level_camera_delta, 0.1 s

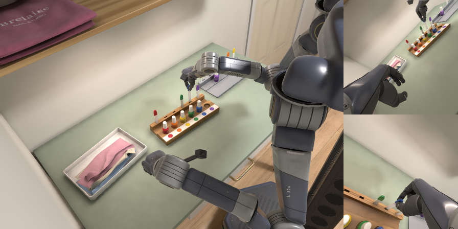R 16 765 947, -4 100 8, -53 -9 84, 0, tips 15 40 124, 16 54 125, 7 45 63, -10 43 56, -22 41 51. L -92 738 474, -4 100 8, 47 9 -88, 21, tips 15 -28 124, 23 -65 125, 6 -65 125, -10 -40 66, -21 -39 59. Base. Camera 895, -6 70 71, 100 8 0

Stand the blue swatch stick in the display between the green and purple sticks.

R500502499t503520492i504480491m500500500r500500500l501499500 L500500500500500500501t500500500i500499500m500499500r500500500l501500499 B500500500
